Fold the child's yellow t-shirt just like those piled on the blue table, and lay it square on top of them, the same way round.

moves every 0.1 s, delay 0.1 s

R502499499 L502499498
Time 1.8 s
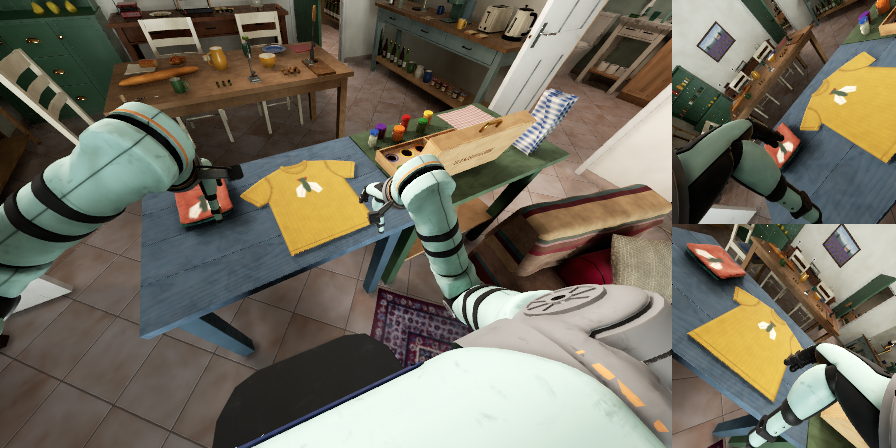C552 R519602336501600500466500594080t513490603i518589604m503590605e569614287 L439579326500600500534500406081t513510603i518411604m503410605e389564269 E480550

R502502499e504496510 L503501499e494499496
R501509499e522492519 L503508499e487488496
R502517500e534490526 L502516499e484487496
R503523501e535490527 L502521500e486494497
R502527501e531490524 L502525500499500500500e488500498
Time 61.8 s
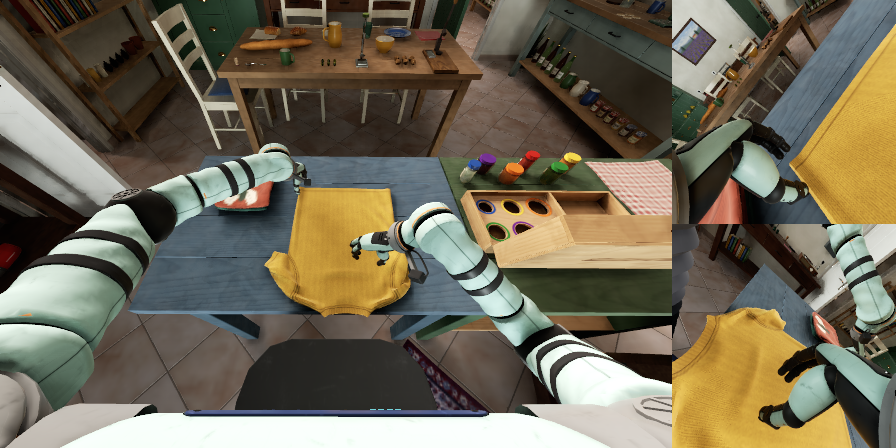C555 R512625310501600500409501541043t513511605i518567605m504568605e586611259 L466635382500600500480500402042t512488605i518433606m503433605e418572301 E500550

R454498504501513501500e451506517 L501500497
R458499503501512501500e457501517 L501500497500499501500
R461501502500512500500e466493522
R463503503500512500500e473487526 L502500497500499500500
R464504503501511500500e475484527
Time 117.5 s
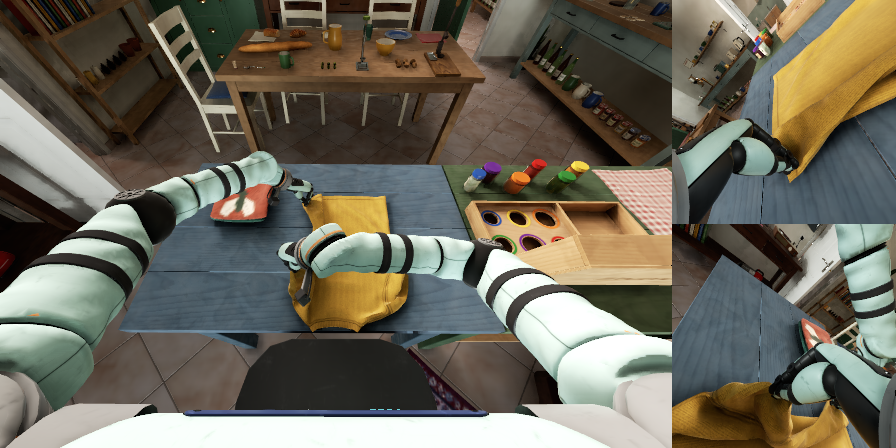C555 R470625304500600500419500559000t511538604i518536603m502542606e564594290 L470643371500600501408500460000t511458604i518461604m504458606e418572301 E500550

R494505502 L489500502
R494504503 L489500502
R495504503 L490500502
R496504502501499501500 L491500501
R496504502 L492500500
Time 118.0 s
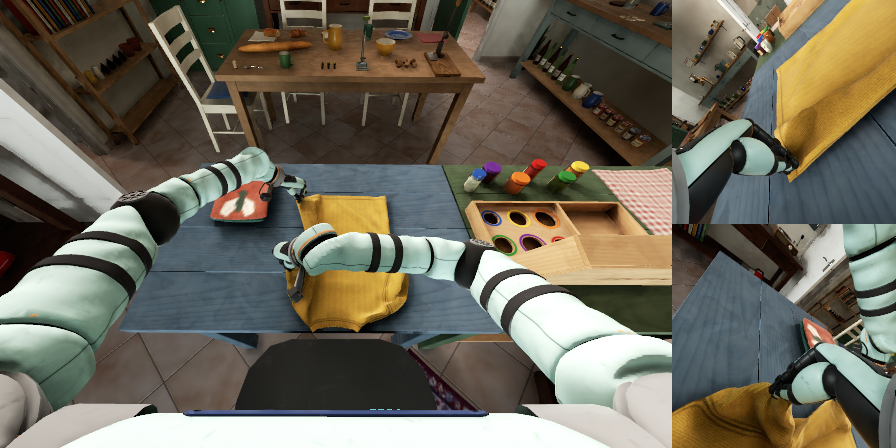C555 R467628307500600500419500558000t511538604i518536603m502542606e561594290 L464643374500600501408500461000t511458604i518461604m504458606e420573301 E500550

R496503501 L493500499
R497502501 L494500498
R498502501 L495500498
L497500497
hold
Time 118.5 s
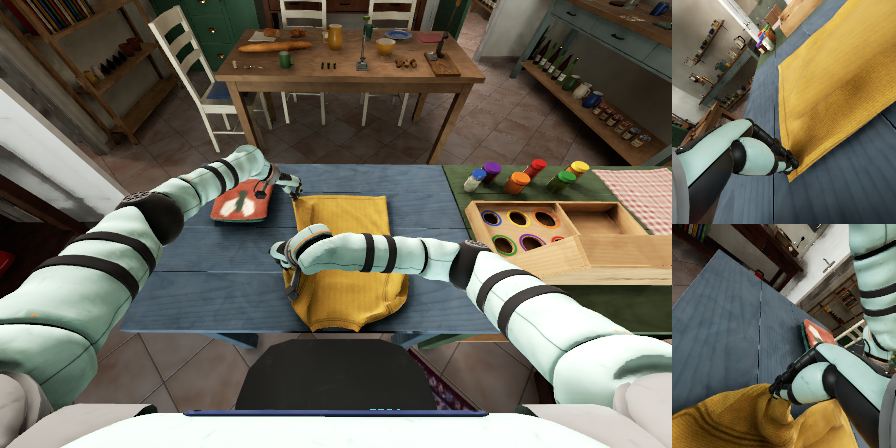C555 R464630308499600500418499558000t511538604i518536603m502542606e559595290 L460643376500600501408500461000t511458604i518461604m504458606e421573302 E500550

R501500499
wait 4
R501500500
hold
hold
hold
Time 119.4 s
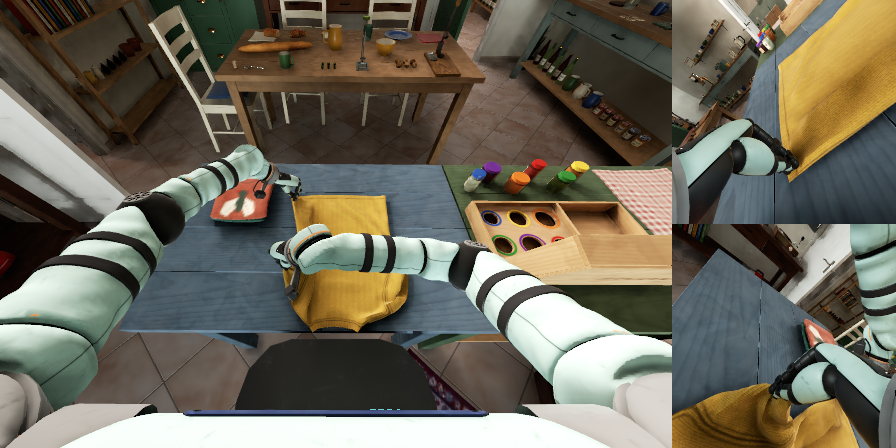C555 R464630308499600500419499558000t511538604i518536603m502542606e559595290 L460643376500600501408500461000t511458604i518461604m504458606e421573302 E500550

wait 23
R500499499
R498500498 L500497495t503486494i498508496m500507496
R496501498 L500495495499501501500t502504500i500494501m500494499
R494502497500501499500 L500493495t502520502i501479502m499481500
R493502497 L502491495500502500500t504524502i501476501m499482500
R492502496500500500500 L502491494500502500500i501478501m499488499
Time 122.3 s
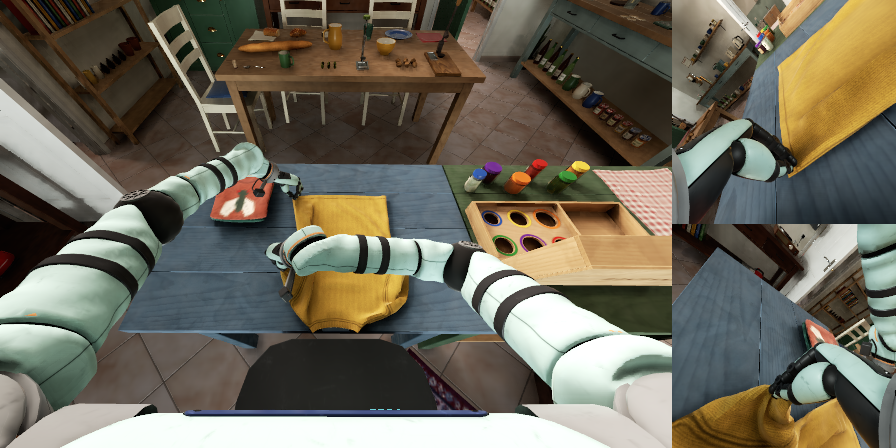C555 R462631307500600500419500559000t511538604i518536603m502542606e557595289 L460642375499600500408499462004t510465604i518451605m504446606e421572301 E500550

R492502496 L503493493500502500500t501516499i500489499m500492498
R491502497 L504496492500503500500t500509499m500496499
R491503497 L505498491500504500500
R491503497 L505498491500504501500m500499500
R491503497 L505498491500503501500
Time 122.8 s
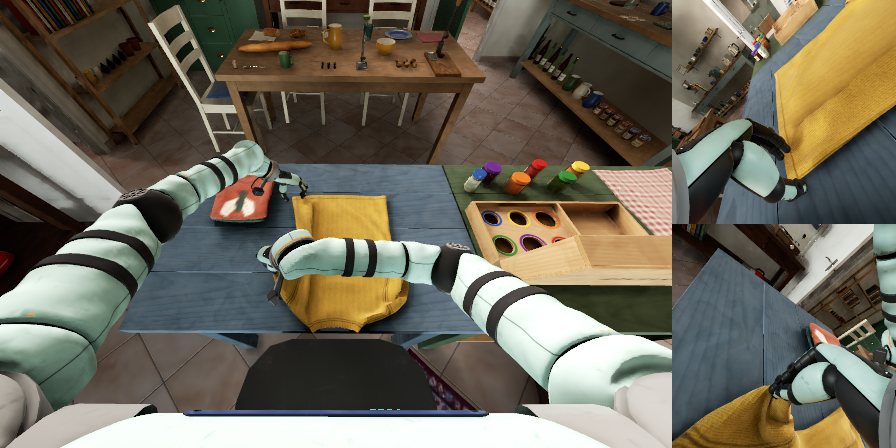C555 R456633306500600500419500559000t511538604i518536603m502542606e551595289 L462640374500600499405500468038t513486604i518435605m504435605e420572302 E500550

R493503497 L504498492500502500500
R494503497 L502499493
R495503498 L501500494
R496502498 L501501495
R498501497 L501501495
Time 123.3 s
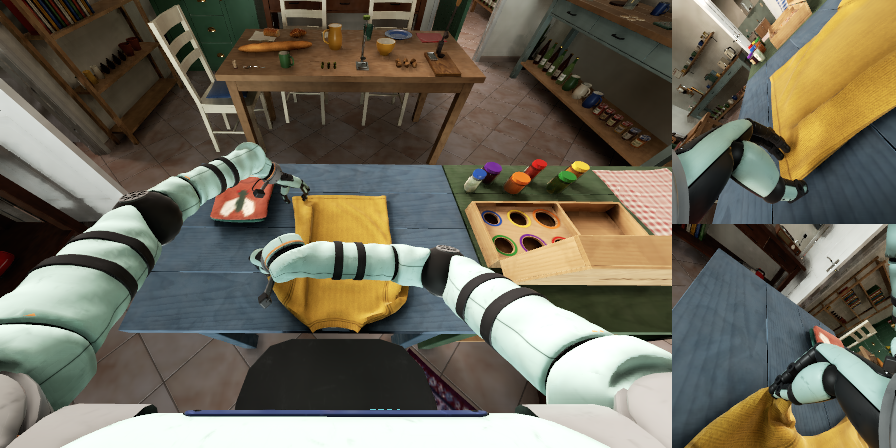C555 R452635306500600500419500559000t511538604i518536603m502542606e546596288 L463642373500600499405500470039t513486604i518435605m504435605e421573301 E500550

R499501497 L501500495
R500501498
hold
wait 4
L500497496
hold
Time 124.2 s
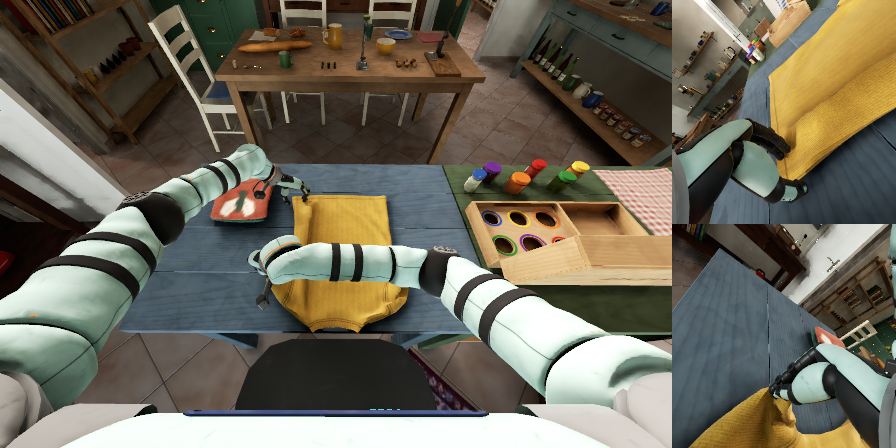C555 R451636305500600500419500559000t511538604i518536603m502542606e546596287 L463643372500600499405499470039t513486604i518435605m504435605e421573301 E500550

hold
hold
R504496498 L501493495501499500500
R506492497500499500500 L501490495501498500500
R508491497 L500488495501497501500
R511490497500499501500 L500487495500496501500
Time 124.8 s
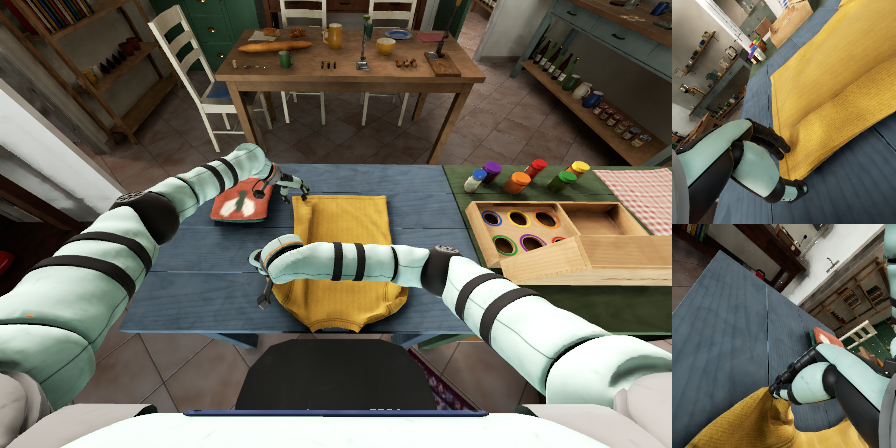C555 R452634305500600500419500558000t511538604i518536603m502542606e547596288 L463641372500600500405500469039t513486604i518435605m504435605e419572301 E500550

R513489497501499501500 L501486495500496500500e496493501
R514489496501499501500 L501487495501496500500
R515489496501498501500 L501487496501495500500
R516489496501498502500 L501488496500495500500
R518490497501499502500 L501489495500496500500
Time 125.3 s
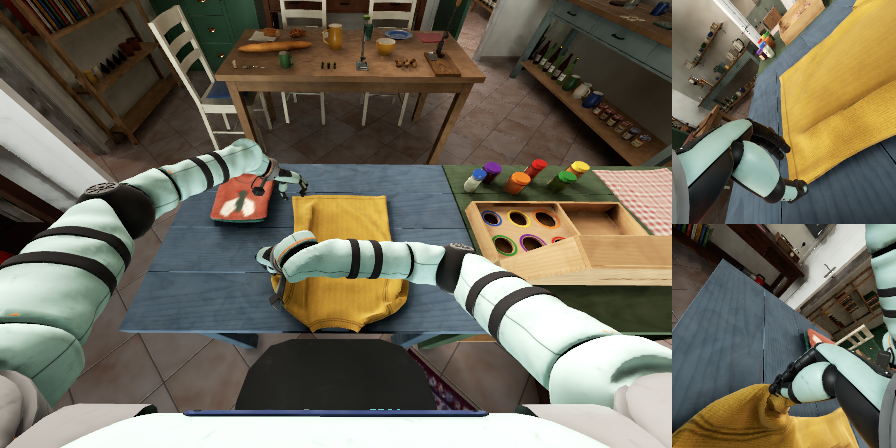C555 R458628304498600502417497556000t511541603i518537604m502542607e554596289 L462635372499600501408500461039t513486604i518435605m504435605e411567300 E500550

R519491497501498502500 L500490495500497500500
R520492496502498502500 L501491495500497500500
R520493496502498503500 L501492495500496500500
R519494497501498503500 L501493496500497500500
R517495497502498503500 L501495496500498500500
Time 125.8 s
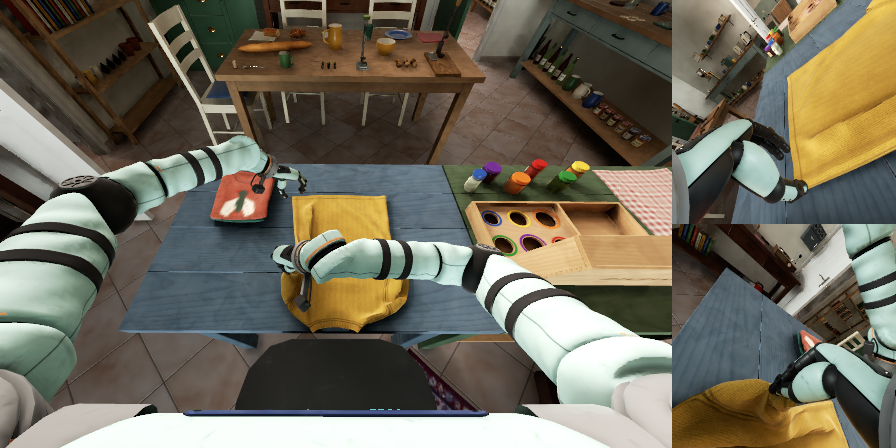C555 R468624303493600505416491553000t511542603i518537604m502542607e566596288 L462630370500600501411500454039t513486604i518435605m504435605e407563300 E500550

R515496497502499503500 L501496496500498500500
R513497497501499502500 L501496496500498500500
R508498497
hold
hold
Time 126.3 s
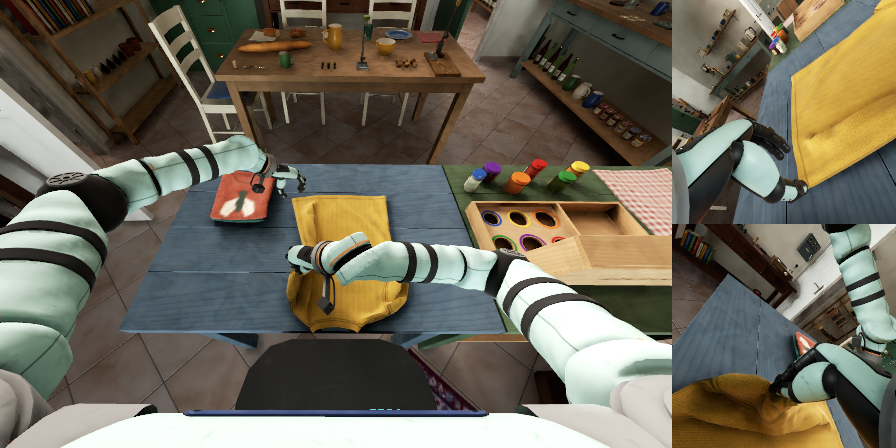C555 R475622302488599507415486551000t511542603i518537604m502542607e574596286 L462629370500600501413500451039t513486604i518435605m504435605e405561300 E500550

hold
L502498497
Re493504498 L502498497
R501499499e488519485
Rt507532479e483530474
Re479532469
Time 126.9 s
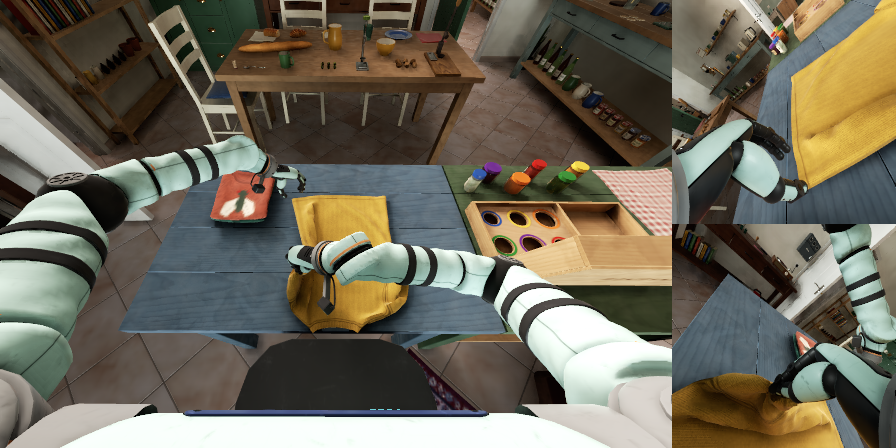C555 R475622302488599507415487551000t511542603i518537604m502543607e573600282 L462629370500600501413500451039t513486604i518435605m504435605e405561299 E500550

Re475530467
Re476522473
hold
R501500499
hold
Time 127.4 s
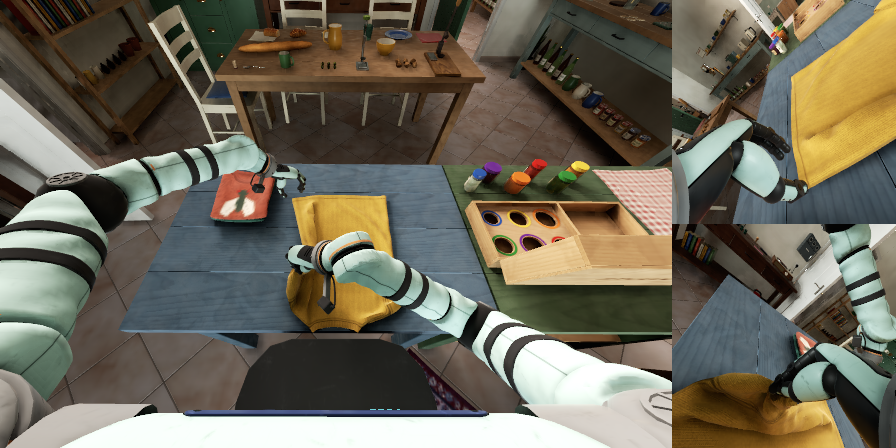C555 R475622302488599506415487551000t511543603i518537604m502543607e565613267 L462629370500600501413500451039t513486604i518435605m504435605e405561300 E500550

hold
hold
R502499498
R505500498501498502500
R509500498502495504500
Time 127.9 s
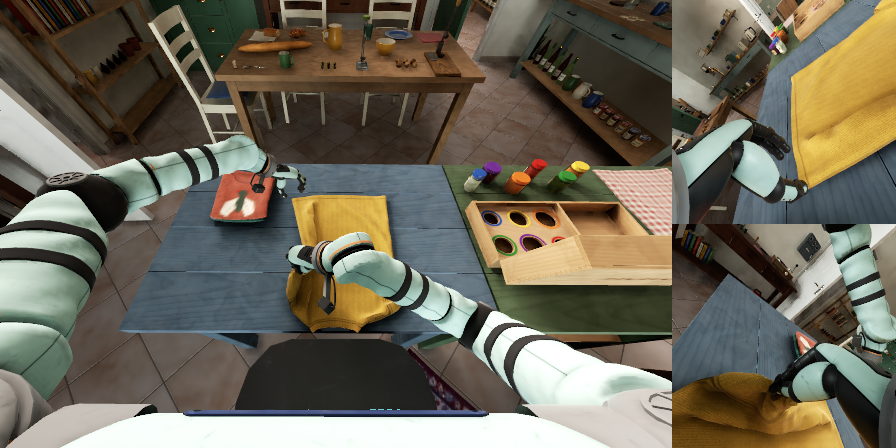C555 R475622302488599507415486550000t511543603i518537604m502543607e565613266 L462629370500600501413500451039t513486604i518435605m504435605e405561300 E500550

R511500498503493505500
R513501498503493506500
R515503498503492507500
R515504498503492507500
R515505498503492507500
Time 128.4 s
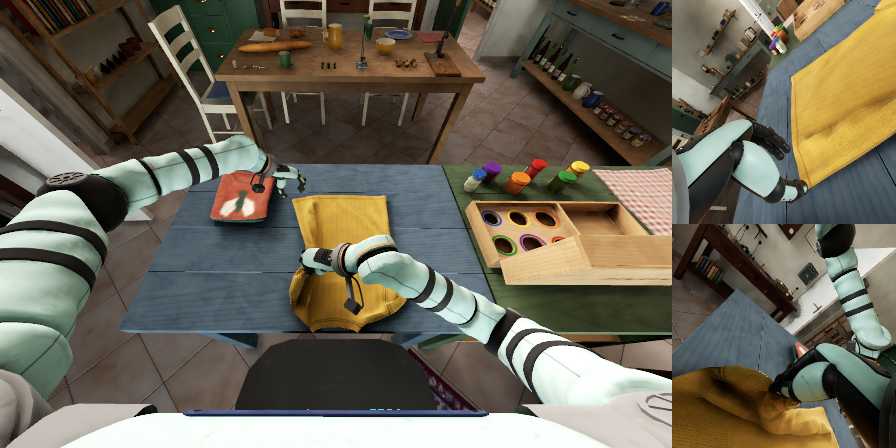C555 R481623301476597510411474537000t511543603i518537604m502543607e576612263 L462629370500600501413500451039t513486604i518435605m504435605e405561300 E500550

R516506498503491507500
R516507498502491507500
R516507498502492507500e516493498
R516509498501493507500
R515511497501493506500
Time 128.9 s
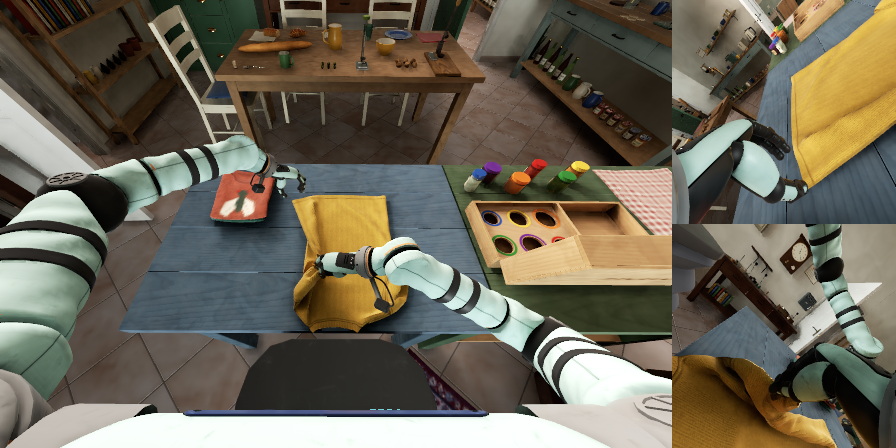C555 R489627301461592509411460521000t511543603i518537604m502543607e592608258 L462629370500600501413500451039t513486604i518435605m504435605e405561300 E500550

R513512497501494506500
R512512498501494505500
R512511499501495504500
R511511499501496504500
R509510498500497503500
